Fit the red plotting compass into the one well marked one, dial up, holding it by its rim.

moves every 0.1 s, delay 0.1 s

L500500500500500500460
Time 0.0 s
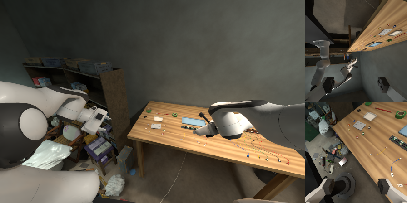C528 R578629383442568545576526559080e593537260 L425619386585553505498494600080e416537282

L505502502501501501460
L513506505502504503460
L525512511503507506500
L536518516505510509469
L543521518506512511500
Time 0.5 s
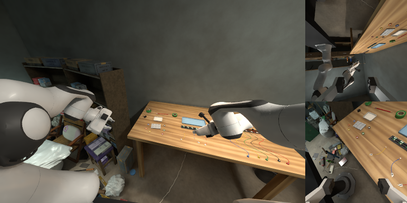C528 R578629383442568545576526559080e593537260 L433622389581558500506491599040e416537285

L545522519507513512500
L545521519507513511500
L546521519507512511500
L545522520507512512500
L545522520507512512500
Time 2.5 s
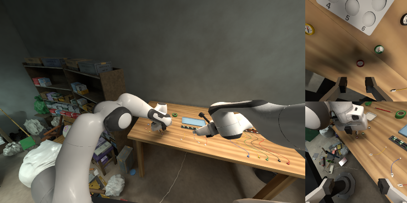C528 R578629383442568545576526559080e592537260 L523676429502600498592499540033e452570348

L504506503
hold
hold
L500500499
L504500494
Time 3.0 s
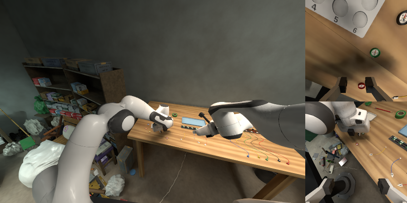C528 R578629383442568545576526559080e592537260 L525679430500600500593500537033e455574349

R500500500 L509500488
L516499479
L519499475500500501500
L518499477
L512499484
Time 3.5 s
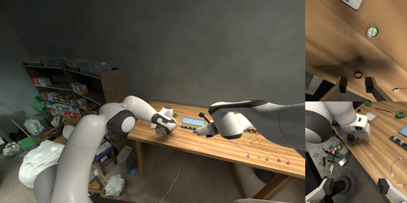C528 R578629383442568545576526559080e592537260 L532678420500600500593500537033e457572346

L505500493
hold
hold
hold
L499508500
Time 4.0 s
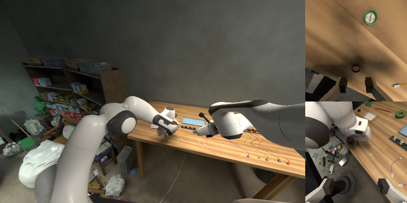C528 R578629383442568545576526559080e593537260 L534678418500600500593500537033e459571345

L499517500
L499519500
L500512500
L500505500
L500502500
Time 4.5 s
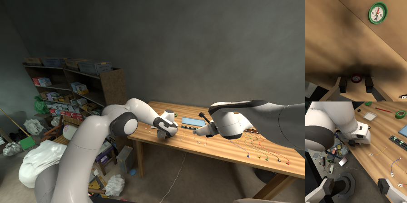C528 R578629383442568545576526559080e593537260 L534685418500600500593500537033e460575346

hold
L500500500500500500483
hold
hold
hold
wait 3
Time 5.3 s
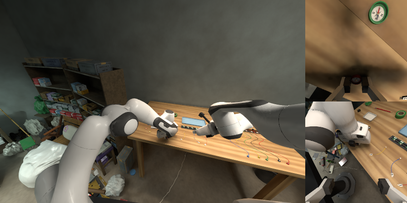C528 R578629383442568545576526559080e593537260 L534685418500600500593500537019e460575346

L500500500500500500490
hold
hold
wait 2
L498491503500499500500
L495482507500498500500
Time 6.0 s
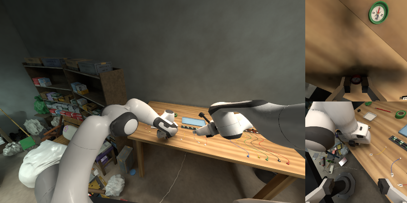C528 R578629383442568545576526559080e593537260 L534685418500600500593500538019e460575346

L487476518500497499500
L480481528499496500500
L474488536500495500500
L473495536500496500500
L472499537500496500500
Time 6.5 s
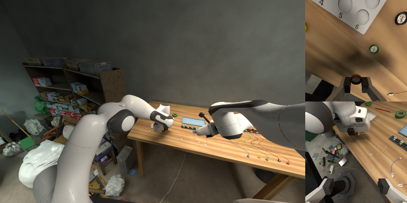C528 R578629383442568545576526559080e592537260 L525676431500600500590500544019e456572348

L472500539500495500500
L473500538500495500500
L473500537501496500500
L473502537501496500500
L474506536500496500500
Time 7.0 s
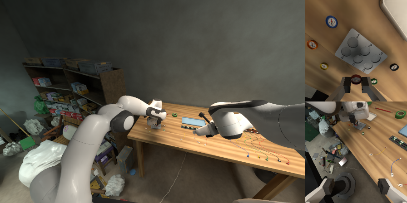C528 R578629383442568545576526559080e593537260 L508676454500600500586500552019e451582357

L480511527500496500500
L488513516
L496509507501499500500
hold
L500500500
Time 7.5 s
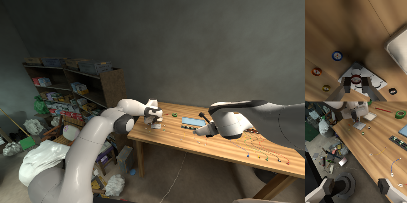C528 R578629383442568545576526559080e593537260 L502680462500600500583500555019e450590361

hold
hold
L500504499
L501508499
L501509499
L500506499
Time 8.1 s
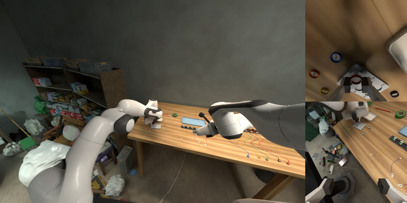C528 R578629383442568545576526559080e593537260 L502683462500600500584500555019e450590362

L500503500
L500503500
L500503500
L500502500
hold
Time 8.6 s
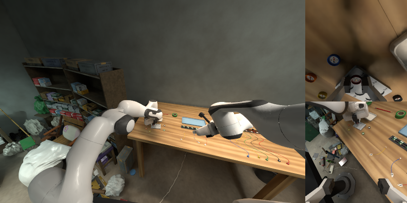C528 R578629383442568545576526559080e593537260 L502684462500600500584500555019e450591362

L500501500
hold
hold
L500500500500500500510
L500500500500500500511
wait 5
L500498500
L500493500
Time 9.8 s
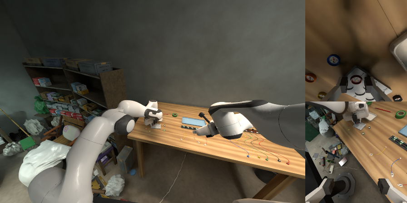C528 R578629383442568545576526559080e593537260 L502684462500600500584500555030e450591362

L499485499
L497474494
L494467488
L492465483
L490469480
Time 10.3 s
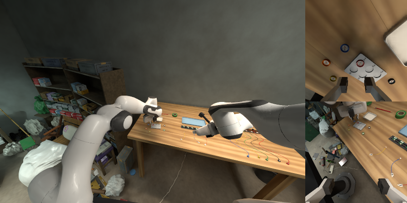C528 R578629383442568545576526559080e593537260 L500672458500600501584500555030e448582359

L491477483
L494484489
L498494494
L499498498
hold
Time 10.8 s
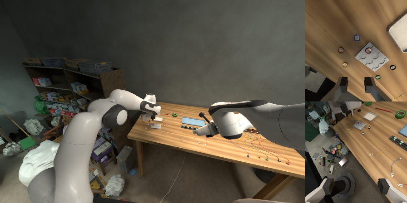C528 R578629383442568545576526559080e593537260 L497663451500600500583500555030e445570352

hold
hold
hold
hold
hold
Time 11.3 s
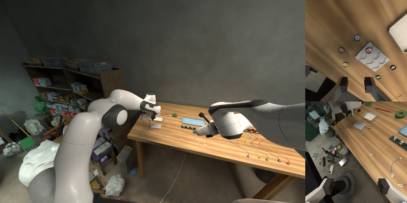C528 R578629383442568545576526559080e593537260 L497663452500600500584500555030e445570352

hold
hold
hold
hold
hold
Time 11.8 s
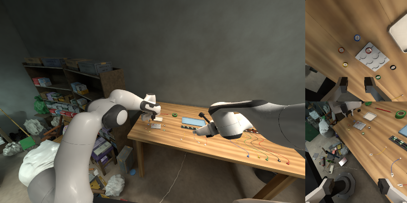C528 R578629383442568545576526559080e593537260 L497663452500600500584500555030e445570352

done
